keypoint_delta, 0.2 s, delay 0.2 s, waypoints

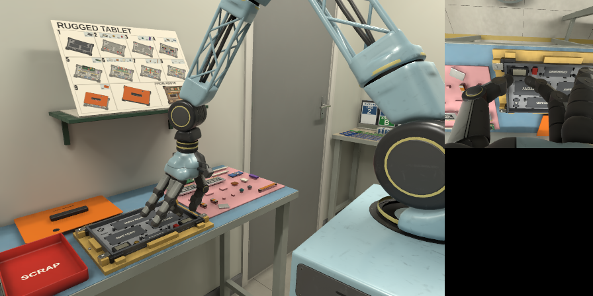R -107 392 812, -5 100 5, -75 -1 -66, 22, tips 0 -24 175, 30 118 163, 0 22 178, -30 117 163. Base. Camera 461, 0 25 97, 100 0 0

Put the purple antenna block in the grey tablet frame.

R532479555510501495490500500t500496501i500506495m500503500r500507494 B500500500
